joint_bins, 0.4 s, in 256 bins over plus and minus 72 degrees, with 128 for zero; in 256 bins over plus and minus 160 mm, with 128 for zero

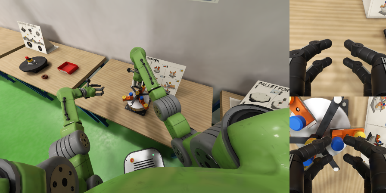R joints -14 11 78 23 58 -145 107, 566 -77 190, 0 -1 -100, 82 -58 1, 19, tips 18 -17 146, 18 17 146, -18 17 147, -18 -17 146. L joints 20 -16 97 8 67 -77 44, 641 230 141, 61 -46 -64, -60 -80 0, 19, tips 18 18 147, 18 -18 147, -18 -18 147, -18 18 146. Torso joints 759. Base. Camera 104 -14 744, 55 -12 -83, -21 -98 0

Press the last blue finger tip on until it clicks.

129 124 132 129 129 127 128 23 128 132 128 128 125 128 128 124 128 128 131 128 128 128 128 128 128 128 128 40 128 128 128 128 128 128 128 128 128 128 128 128 128 128 128 128
